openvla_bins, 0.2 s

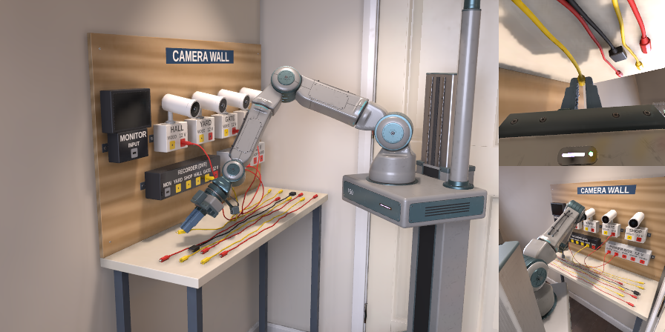R -191 186 1605, -64 73 -24, 50 16 -85, 11. Base. Camera 542, 0 -98 -19

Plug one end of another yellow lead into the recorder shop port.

133 108 130 128 154 133 0 128 128 128
